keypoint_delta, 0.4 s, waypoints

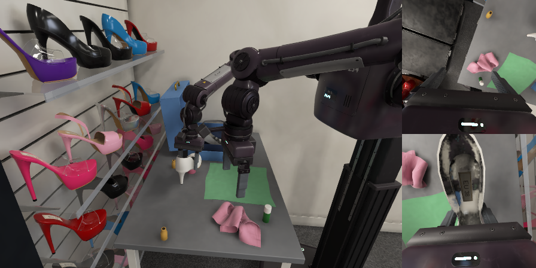R -42 507 795, -5 99 -16, -97 -1 25, 53. L 92 353 498, 0 100 0, -18 0 98, 110. Base. Camera 629, 1 42 91, 100 -2 0

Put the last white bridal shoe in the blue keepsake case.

R544500590467500481503501532 L499500500501500500501500500 B500500500
